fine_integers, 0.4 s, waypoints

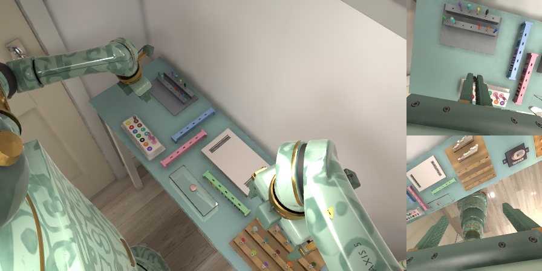R 397 -107 368, 0 0 -100, 0 -100 0, 110. L 357 438 113, 21 4 -98, 21 -98 0, 7. Base. Camera 211 -181 932, 25 43 -87, 88 -48 1
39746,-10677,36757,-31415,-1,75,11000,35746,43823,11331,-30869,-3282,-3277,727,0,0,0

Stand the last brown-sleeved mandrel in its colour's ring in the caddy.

39757,-10666,36755,-31418,0,61,11000,31053,40400,11022,-30973,-2914,-3249,468,-7,-3,1
